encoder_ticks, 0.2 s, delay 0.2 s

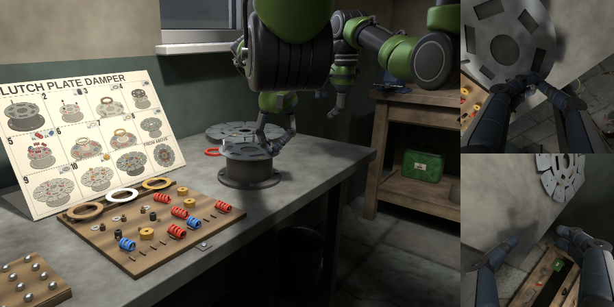R joints 33 -10 118 0 -110 0, 408 -435 148, 52 -33 -79, 66 -43 61, 60, tips 0 -39 145, 12 38 146, -12 38 146. L joints -43 16 79 36 -97 88, 393 -148 88, 5 4 -100, -75 -65 -7, 0, tips 0 9 146, 12 -7 147, -12 -9 147. Torso joints 795. Base. Camera -85 524 347, 64 -70 -32, -74 -68 -1
2427,1933,3392,2050,796,2043,60,0,-39,145,12,38,146,-12,38,146,1556,2230,2946,2458,942,3050,0,0,9,146,12,-7,147,-12,-9,147,795,0,0,2048

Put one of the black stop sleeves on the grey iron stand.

2427,1932,3393,2050,796,2043,61,0,-40,145,12,38,146,-12,38,146,1556,2229,2942,2458,946,3048,0,0,10,146,12,-6,147,-12,-8,147,795,0,0,2048
